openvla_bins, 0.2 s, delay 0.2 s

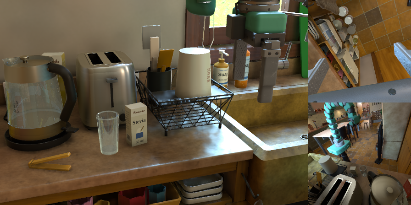R 164 -33 590, 1 93 36, 11 36 -93, 110. Camera 469, -1 -93 -36

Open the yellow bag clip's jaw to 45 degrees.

99 133 150 130 127 144 162
